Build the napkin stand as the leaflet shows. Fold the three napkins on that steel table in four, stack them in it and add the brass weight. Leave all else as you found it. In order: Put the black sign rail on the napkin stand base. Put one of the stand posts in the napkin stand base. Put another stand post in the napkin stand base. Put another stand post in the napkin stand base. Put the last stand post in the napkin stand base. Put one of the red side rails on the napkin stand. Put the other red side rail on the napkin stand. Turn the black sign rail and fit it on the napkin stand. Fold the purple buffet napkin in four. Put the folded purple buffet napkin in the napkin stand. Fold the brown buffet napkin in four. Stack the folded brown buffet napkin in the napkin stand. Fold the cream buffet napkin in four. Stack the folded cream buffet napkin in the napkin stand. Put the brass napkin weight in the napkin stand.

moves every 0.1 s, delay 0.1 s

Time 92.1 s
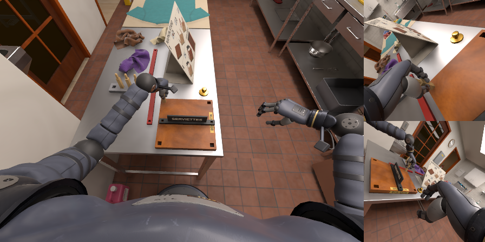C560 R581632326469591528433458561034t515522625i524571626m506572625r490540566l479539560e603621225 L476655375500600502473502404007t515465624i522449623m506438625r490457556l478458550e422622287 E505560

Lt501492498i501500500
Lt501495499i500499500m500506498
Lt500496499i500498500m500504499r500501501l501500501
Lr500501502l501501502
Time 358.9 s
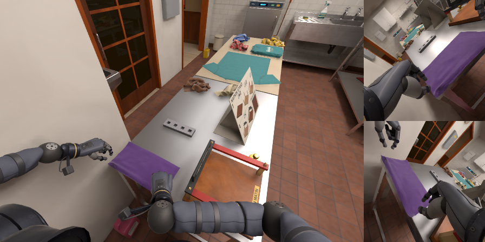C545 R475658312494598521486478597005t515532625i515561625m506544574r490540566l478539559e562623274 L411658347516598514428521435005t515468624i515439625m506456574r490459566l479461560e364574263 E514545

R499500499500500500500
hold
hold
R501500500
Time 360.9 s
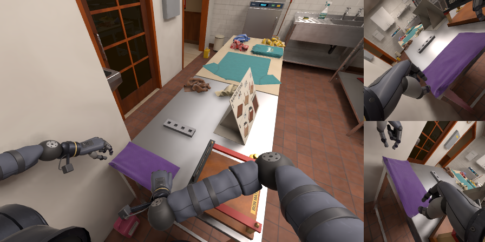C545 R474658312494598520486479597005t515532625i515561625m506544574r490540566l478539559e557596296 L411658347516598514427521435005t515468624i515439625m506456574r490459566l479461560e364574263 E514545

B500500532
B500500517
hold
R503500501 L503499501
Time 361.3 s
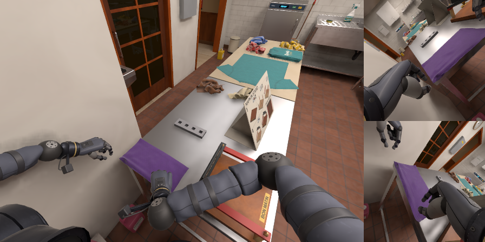C545 R475658312494598520486479597005t515532625i515561625m506544574r490540566l478539559e559596296 L411658347516598514427521435005t515468624i515439625m506456574r490459566l479461560e365574263 E514545

hold
hold
hold
R497499502499498499500t500497500i500503500 L505499501500503501500t500503500i500497500
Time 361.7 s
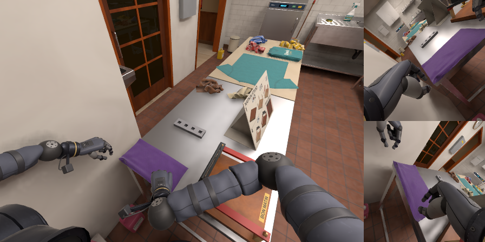C545 R474658312494598520486479597005t515532625i515561625m506544574r490540566l478539559e557596296 L411657347516598514427521435005t515468624i515439625m506456574r490459566l479461560e364574263 E514545

R496498505498496499500t500489500i500511500e503502499 L512498504499507502500t500512500i500488500
R496497508497495499500t500482500i500518500e505505497 L518497506499510503500t500518500i500482500
R495497509497494499500e505505497 L519497507499511503500e504505515
R493496510497493498500e504505497 L521496507499513503500
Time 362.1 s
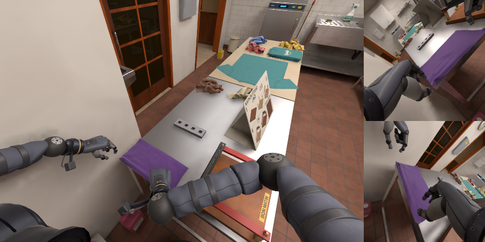C545 R473657314494598517481482596020t515523625i515571626m506544574r490540566l478539559e559597296 L416657348514598511421518442021t515478624i515428626m506456574r490459566l479461560e365572269 E514545

R491496510497492498500e502505497 L523496507498514503500
R490496510496491498500e501505497 L525495508498515504500
R491496511496491498500e500506497 L526495508498516505500
R492496512496491498500e499506497 L526495509499515504500
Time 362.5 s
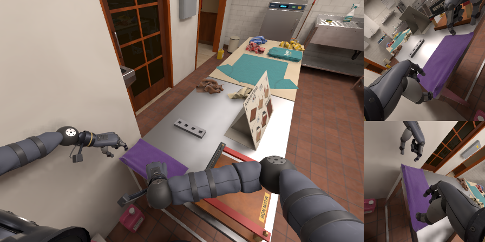C545 R469656318496599511469488594032t515514625i515579625m506544574r490540566l478539559e560599295 L425656351511599506410512459033t515486624i515420625m506456574r490459566l479461560e368581274 E514545

R491497512496491498500e497506497 L526495509499515504500
R490498511496492498500e495506497 L526496508498515504500
R490499510496492498500e494506497 L525498507498515504500
R491500510497491498500e493507496 L525499506499516504500
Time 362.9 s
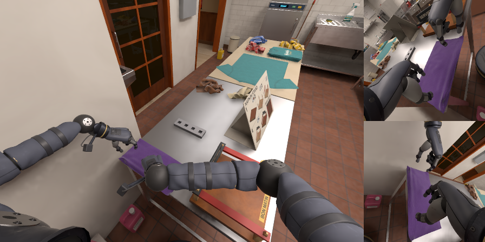C545 R466654322498600505458494590033t515514625i515579625m506544574r490540566l478539559e558601293 L434654354506600503403506478033t515486624i515420625m506456574r490459566l479461560e375592283 E514545

R492501510498490499500e493508495 L525501505499516503500
R492502510498490499500e494508495 L525502504499516502500
R492504509499489500500e494505497 L525504503500516501500
R491505509500488500500e495500500 L524506503501516500500
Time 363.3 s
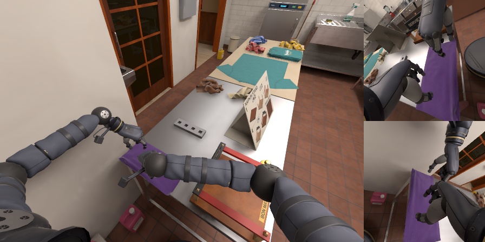C545 R462655327500600500444500583033t515514625i515579625m506544574r490540566l478539559e555604291 L446654357500600500400500505033t515486624i515420625m506456574r490459566l479461560e385599293 E514545

R491507509501488500500e495496502 L523508502500516500500
R492508509501489500500 L523509501500515500500
R492508509500489501500 L524509501500515500500
R492508509500488501500 L524509501500516500500
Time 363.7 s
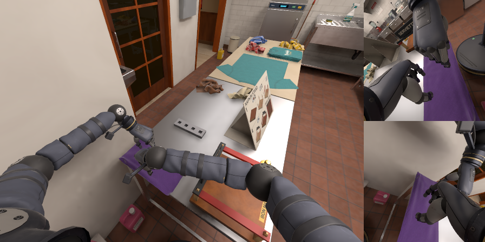C545 R458658331501600500430500572033t515514625i515579625m506544574r490540566l478539559e553603292 L456658358500600500404500528033t515486624i515420625m506456574r490459566l479461560e396603300 E514545

R492509509500488500500e490503498 L523508502500516500500
R493508507500490500500e489506496 L520508501500514500500
R494506505500492500500e492503497 L516506500500511500500
R497503504501495500500e495499500 L510503500500507500500
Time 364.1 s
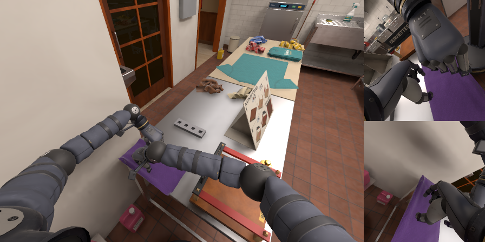C545 R454662335500600500419501559033t515514625i515579625m506544574r490540566l478539559e548603292 L466662358500600500413500549033t515486624i515420625m506456574r490459566l479461560e407606307 E514545

R498502501
hold
hold
hold
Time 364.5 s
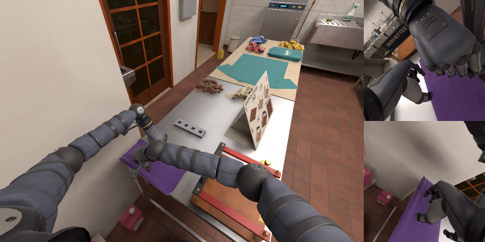C545 R453663336500600500416500555033t515514625i515579625m506544574r490540566l478539559e547603292 L469662358500600500416500555033t515486624i515420625m506456574r490459566l479461560e410606309 E514545

hold
hold
R501500499
hold
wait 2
